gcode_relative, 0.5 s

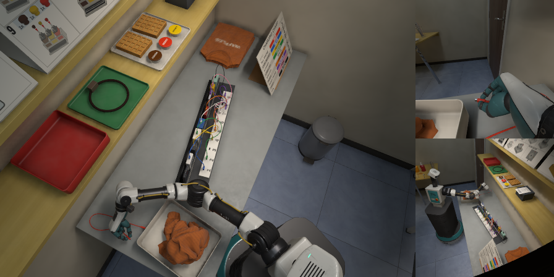R 483 -553 75, 0 62 -78, 100 3 3, 0, tips 16 37 124, 16 55 125, 6 44 66, -10 42 59, -22 41 54. Base. Camera 304 -231 1352, -29 -35 -89, -79 61 2

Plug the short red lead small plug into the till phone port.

G91 G1 X74.7 Y0.0 Z52.8 A7.8 B0.4 C-26.8 S0.0
M100 (thumb) 1.1 5.4 -2.1
M100 (index) 1.0 -5.0 -2.2
M100 (middle) 0.0 0.1 -2.0
M100 (ring) 0.8 1.2 -2.6
M100 (little) -0.2 1.1 -1.7
